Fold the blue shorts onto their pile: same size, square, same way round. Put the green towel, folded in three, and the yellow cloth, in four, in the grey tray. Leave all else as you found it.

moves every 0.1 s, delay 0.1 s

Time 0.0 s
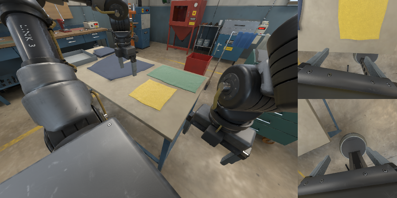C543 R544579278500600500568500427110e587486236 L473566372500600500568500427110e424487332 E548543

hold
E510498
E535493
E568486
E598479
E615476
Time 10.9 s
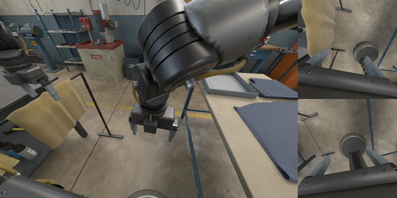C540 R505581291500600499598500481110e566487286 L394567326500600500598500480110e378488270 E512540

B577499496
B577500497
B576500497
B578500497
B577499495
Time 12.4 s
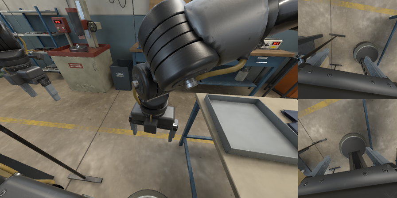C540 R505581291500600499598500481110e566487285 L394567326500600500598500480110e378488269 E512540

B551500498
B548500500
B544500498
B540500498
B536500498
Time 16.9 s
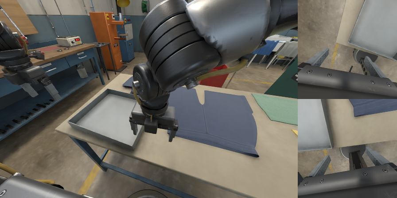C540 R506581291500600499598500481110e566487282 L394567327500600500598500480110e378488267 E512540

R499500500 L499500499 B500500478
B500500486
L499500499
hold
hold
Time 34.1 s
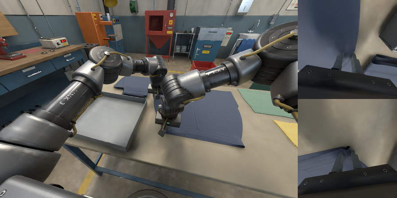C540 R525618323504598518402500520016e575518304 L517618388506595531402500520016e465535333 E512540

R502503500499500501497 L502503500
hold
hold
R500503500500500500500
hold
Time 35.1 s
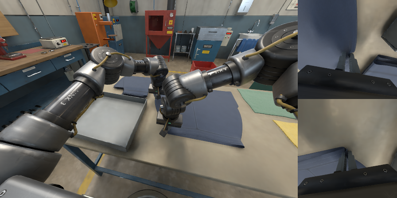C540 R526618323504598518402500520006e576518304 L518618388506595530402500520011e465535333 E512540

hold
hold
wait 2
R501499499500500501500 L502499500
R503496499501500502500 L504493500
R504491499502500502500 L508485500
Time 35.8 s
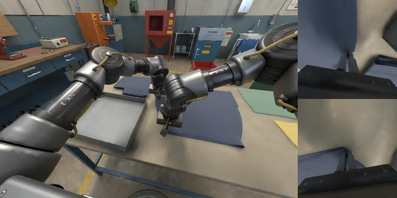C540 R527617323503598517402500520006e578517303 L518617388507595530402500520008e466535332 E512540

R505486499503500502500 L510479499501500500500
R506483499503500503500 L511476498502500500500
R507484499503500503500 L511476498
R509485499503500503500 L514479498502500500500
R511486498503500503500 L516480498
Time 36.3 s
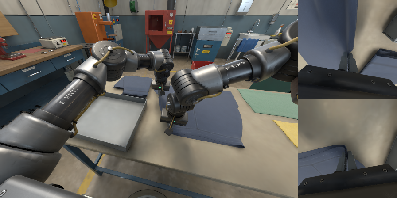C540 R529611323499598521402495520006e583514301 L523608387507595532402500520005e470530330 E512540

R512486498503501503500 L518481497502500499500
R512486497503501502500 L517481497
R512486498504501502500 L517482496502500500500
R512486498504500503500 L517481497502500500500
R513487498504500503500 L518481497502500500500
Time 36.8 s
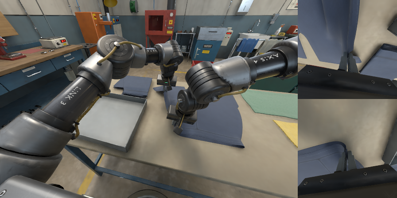C540 R536604322495596528403489521006e595509295 L532597386507593535402500520005e479525324 E512540

R513486498503500503500e518491487 L518481496502500499500
R512486498503501502500 L517482496502500499500
R511486498503501502500 L516481497502500499500
R511486498504500503500 L517481497502500500500
R513487498504500503500 L517481497502500500500
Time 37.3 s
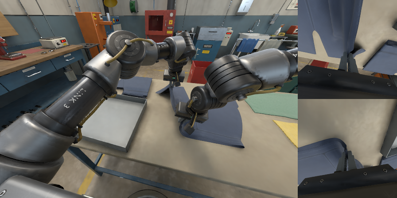C540 R542597321491594533404483520006e604505289 L541588384508592538402500520005e489523318 E512540

R511489498503500502500 L515485497502500500500
R507492498502501501500 L510489498
R502496499 L505494499
L501497500
hold
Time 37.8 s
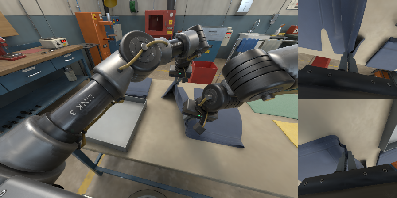C540 R546593320488592537404480520006e609504285 L546582383508591540402500520005e495523313 E512540

hold
R500499500
hold
L499500500
R499500500 B500500498
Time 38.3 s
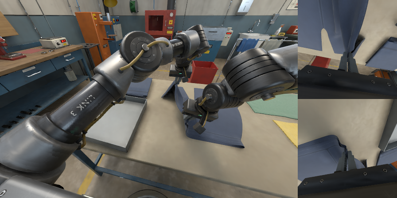C540 R546593320488592537404480520006e609504285 L546582383508591540402500520005e495523313 E512540

R499500500500499501500 L498500501 B500500497
R498500500 L497500501 B500500495
R498500501 L496500501500499500500 B500500493
R497500501501499500500 L495499501 B500500491
R496500501 L493499501500498500500 B500500490
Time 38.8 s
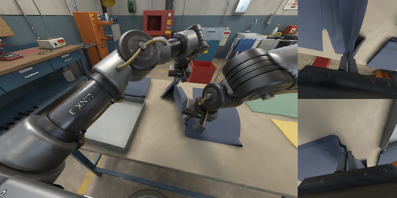C540 R545593321487592537404479519006e609504285 L544582384508592540402500519005e493523314 E512540

R494500502500498500500 L491500502 B500500490
R492499503500498500500 L488500503500498500500 B500500488
R491499503500498500500 L486500504500498500500 B500500486
R490499503500498500500 L486500503500498500500 B500500485
R490500504500497500500 L484499503501497500500 B500500484
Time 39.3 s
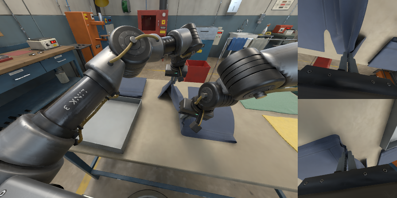C540 R541593322486592537404479516006e606504287 L539583385506591540401500516005e487521317 E512540

R489500504500497500500 L482499503500497500500 B500500483
R488500504500497500500 L480500504500497500500 B500500481
R486500504500497500500e488498504 L479500504500496500500 B500500480
R485500504500496500500 L477500503500496500500e479492507 B500500479
R485499505500496500500 L476499503500496500500 B500500479
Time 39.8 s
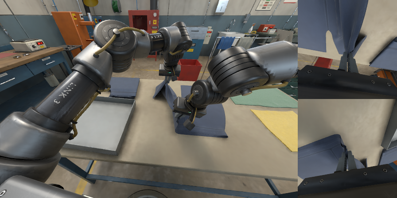C540 R535593324484592536403479510006e601504289 L529582387504591540400500510005e478517321 E512540

R484499505500496500500 L474499504500496500500 B500500478
R483500505500495500500 L473500504500496500500 B500500477
R482500504500495500500 L472500503500495500500 B500500476
R481500504501495500500 L471500503500495500500 B500500475
R480499504501495500500 L471499502500495500500 B500500475
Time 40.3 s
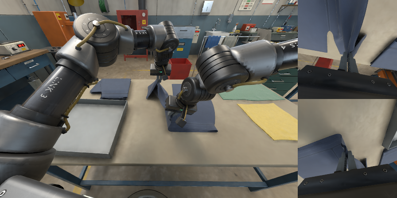C540 R526593327481592534402479502006e595505293 L515582388501591541400500502005e465515325 E512540

R480499504500495500500 L469499502500495500500 B500500475
R479500504500495500500 L468500501500495500500 B500500475
R479500503500495500500 L468500501500495500500 B500500476
R479500503500495501500 L468500500500495500500 B500500475
R479499502500495501500 L468499500500495500500 B500500475
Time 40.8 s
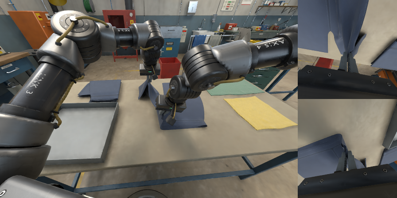C540 R516593329478592533402479494006e587506296 L499582389498591541400500494005e451513327 E512540

R480500502500495500500e483499503 L469499499500495500500 B500500475
R480500502500495500500 L469499498499495500500 B500500476
R479500501500495500500 L468500498499495500500 B500500476
R479499501500495500500 L468500498500495500500 B500500476
R480499501501495500500 L470500497500495501500 B500500477
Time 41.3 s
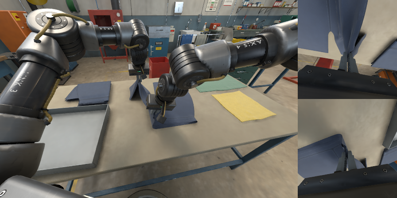C540 R505593329476592530403479485006e579507298 L484582388494591540401500485005e438513327 E512540

R480500500501495500500 L470500496500494501500e477495496 B500500477
R481500500500495500500 L471500496500495500500 B500500478
R481500499500495500500 L472499496500495500500 B500500480
R481499500500496501500 L472500495500495500500 B500500480
R482500499500496501500 L473500495500495500500 B500500481
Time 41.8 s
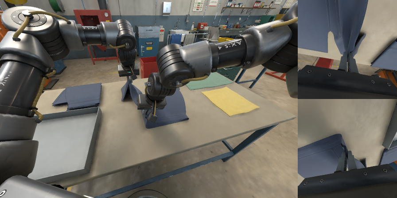C540 R496593329473592529405479477006e572508299 L470582387491591539403500477005e428512326 E512540

R484499499500496500500 L475500495500496500500 B500500482
R484500498500496500500 L477499495500496500500 B500500484
R484499499500496500500 L477499495500496500500 B500500485
R485500498500496500500 L479499495500497500500 B500500486
R487500498500497500500 L481500495500497500500 B500500488
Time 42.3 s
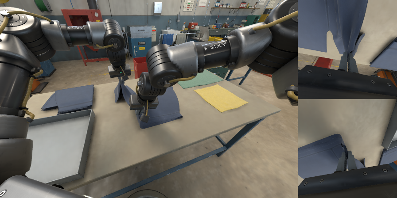C540 R487593329471592526407479470006e565509300 L457582384488591539405500470005e417512324 E512540

R489500498500497500500 L483500495500497501500 B500500489
R490499499 L484500495500497501500 B500500490
R491499499500498500500 L486500496500498500500 B500500492
R492500499500498500500 L488499496500498500500 B500500494
R492500498500498500500 L489499497500498500500 B500500495
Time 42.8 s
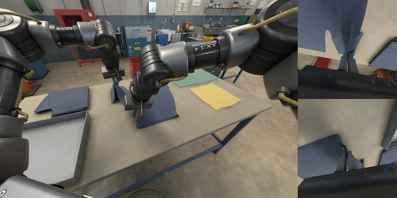C540 R483593328470592525408479467006e562509300 L450583382486591538406500466005e411512322 E512540

R494500499 L492500497
R496499499500499501500 L494500498500499500500 B500500499
R497500499 L495499498500499500500
R498500499500499500500 L496499499
R498500499 L497500499
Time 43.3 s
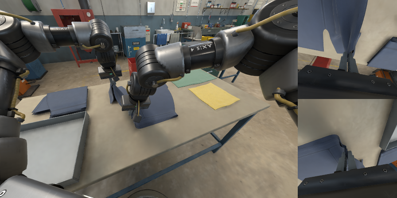C540 R480593328469592524409479465006e560510300 L446582381485591538407500464005e408512321 E512540

hold
hold
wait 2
L501499500
R502497501 L504496501
R505495502 L508491503501500500500e510490498
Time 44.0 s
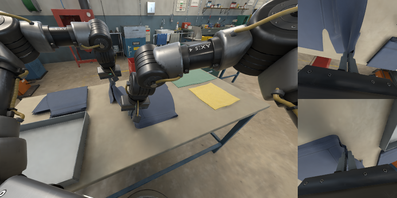C540 R480593328469592524409479465006e560510300 L446582381485591538407500464005e408512321 E512540

R509491503500500501500 L514485505502500501500e518483497
R512489503 L518481507502499501500e524478495
R513487504500499502500 L521479508502499501500e528477495
R513488505 L521479508502500501500e528479493
R513487505 L520479508503500501500e528480492
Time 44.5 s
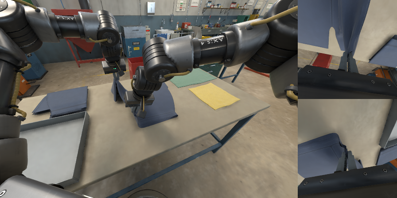C540 R485588330467591524410477464006e566507299 L455574384484590540407500463005e420503319 E512540

R512488505499500501500 L519479508e528481492
R512488504 L520479508503500500500e528482492
R513489505500500502500 L521481509e528488495
R514492505500500502500 L524486509502500501500
R516496506500500502500 L525492510502500501500
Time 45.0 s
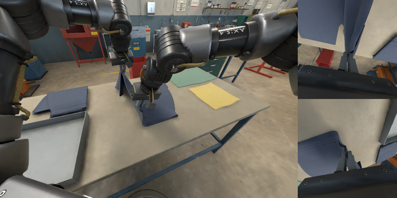C540 R492582332465591524410475464006e574505297 L465564389483588544407500463005e434495316 E512540

R516498506500500502500 L527495511502500501500
R517498507500500502500 L527494511
R516498506499500502500 L527493511502500500500
R516499506499500502500 L527495510502500500500
R516501506500500503500 L525500510502500501500
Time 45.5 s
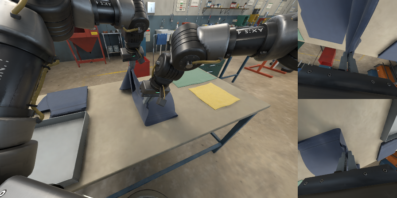C540 R500581336462590523411472464006e583507297 L478561394482587546407500463005e450498317 E512540

R515505506501500503500 L524506510
R515508506501501503500 L523512510502500501500
R514510505501501503500 L523515509
R514510505501501503500 L522516509
R514510505501501503500 L522515509501500500500
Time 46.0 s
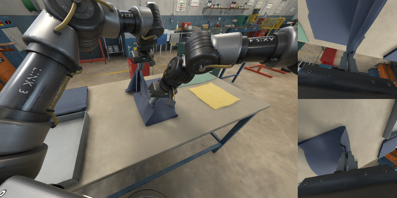C540 R506584338458588524412468465006e591511297 L489566398481586547407500463005e461503319 E512540

R514510506 L522516509
R514510506500500503500 L522517509502500500500
R514510506501501503500 L522517509
R514510505501501503500 L522516509
R511508504 L519513507501500501500
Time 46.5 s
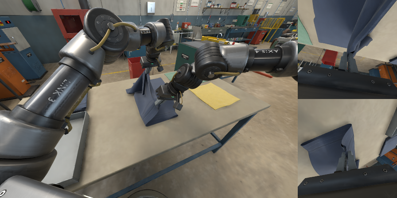C540 R514590342454585526413464465006e601518297 L501576403481585549407500463005e477516321 E512540

R508506503500500502500 L514509505
R504502502 L507504503
hold
hold
R500500499
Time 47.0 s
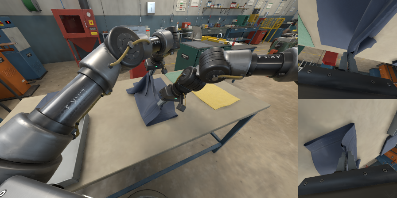C540 R516592343453584526414462465006e604520297 L505578405480585549407500463005e483521320 E512540

hold
hold
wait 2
L499499500
R498500500 L498500500 B500500498
L497500500 B500500496
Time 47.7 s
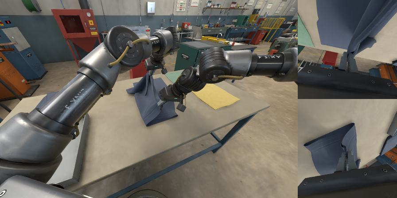C540 R516592343453584526414462465006e604520297 L504578405480585549407500463005e482521320 E512540

R497499500500499500500 L496500500500499500500 B500500493
R496499500 L495499500 B500500491
R494499500500499500500 L492499500500499500500 B500500488
R493500500500498500500e494498502 L489499500500498500500 B500500486
R491500501e492497502 L485499500 B500500483
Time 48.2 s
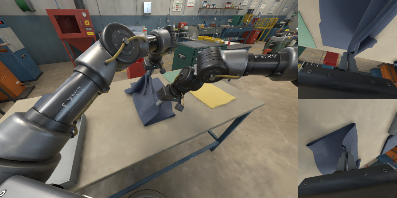C540 R513592343452584525415463464006e601520298 L501578405479585549408500461005e479519321 E512540

R488500501500497500500 L483500500500497500500 B500500482
R486500500500497500500 L479500500500497500500 B500500480
R484499501500496500500 L476500499501496500500 B500500479
R482499501500496500500 L473499499501496500500 B500500478
R481499500500496501500 L472499498500496500500 B500500478
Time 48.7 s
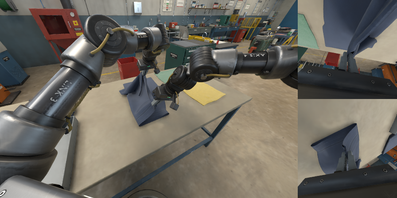C540 R506592344451584523417463459006e595520300 L490578405476585548410500456005e469515324 E512540

R480500500500496501500 L470500498500496500500 B500500476
R480500500500496500500 L470500498500496500500 B500500476
R478500500500495500500 L469500497500495500500 B500500476
R478499499501495500500 L468499496500495500500 B500500476
R478500499500495500500 L468499495500495500500 B500500477
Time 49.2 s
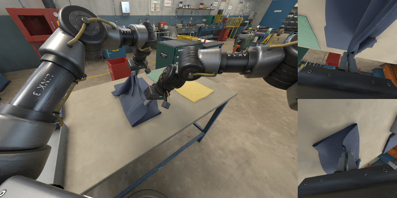C540 R496592344449584519420462453006e587521303 L475578403473585546414500449005e455511325 E512540

R479499499500495500500 L469499495500495500500 B500500478
R479500498500495500500 L469500495500495500500 B500500479
R479500498500496500500 L470500495500496500500 B500500480
R480500498500496500500 L471500494500496500500 B500500482
R482499497500496500500 L473499494500496500500 B500500484
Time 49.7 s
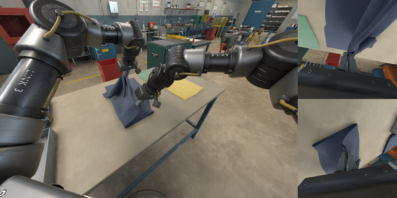C540 R486592343448584515424462447006e578521305 L461578401470585544418500443005e444509325 E512540

R483499497500496500500 L475499494500496500500 B500500486
R485499497500497500500 L478499495500496500500 B500500489
R486500498500497501500 L481500495500497500500e487495497 B500500491
R488500498500497501500 L483500496500497501500 B500500493
R491500498 L487500496
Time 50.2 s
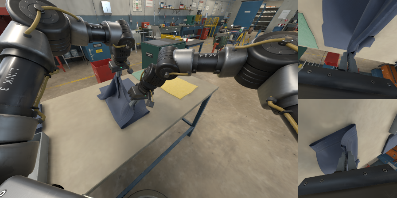C540 R478592342447584511428462442006e571522306 L449578398467585542422500437005e434507324 E512540

R494499498500499500500 L490500497500498500500 B500500499
R495500499500499500500 L491499498
R495500499 L494499498
R497500499500499500500 L496499499
hold
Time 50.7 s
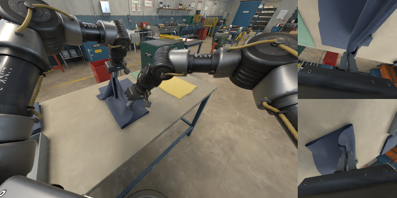C540 R475592341447584511429462441006e569522306 L446578397466585541423500436005e431507323 E512540

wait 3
L501500500
R502502501 L503503501
R504505502499500501500 L506507503
R507508504 L509513507499500499500
R509510505498500501500 L513517509
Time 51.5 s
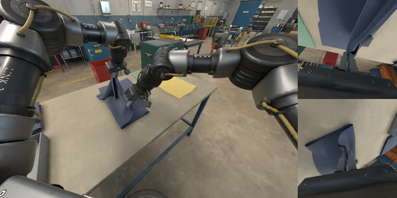C540 R476593342446584510429462441006e569523306 L446579398466585541423500436005e432507324 E512540

R509511506498500501500 L514519509498500499500
R509511505498499502500 L514518509
R510511505 L514518509499500499500
R510510505499500502500 L514519509499500499500
R509511505498500501500 L514518509499500499500
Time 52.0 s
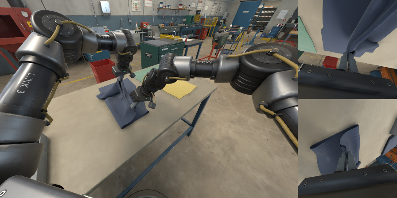C540 R481599345444583507431458441006e574529308 L453589402468587538423500436005e441516329 E512540

R509511506498500501500 L513518510499500499500
R510511506498500501500 L514519510499500499500
R510511505498500502500 L514519509499499499500
R508512505498499502500 L513519509499500499500
R507512505497499502500 L511519508498500500500
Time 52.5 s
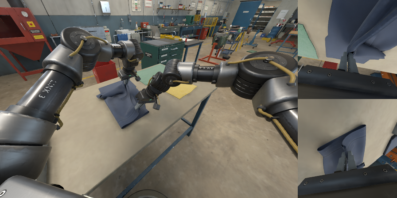C540 R485604348442581504432454443006e577534309 L460599407469588536424500435005e451526332 E512540

R506513505497499502500 L509521508498500501500
R506513504497499502500 L510521508498500501500
R507513505497499502500 L510521509498500501500
R507513504497499502500 L510520508498500501500
R505510504497500502500 L507517507498500501500
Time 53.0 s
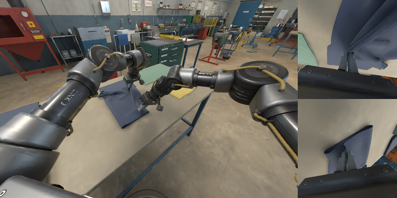C540 R488611350439580499434449444006e578540310 L465609411468589532424496436005e465540333 E512540

R503508502498500501500 L506512505e527533495
L504506503e518524497
R500501499
L499500501501500500490
hold
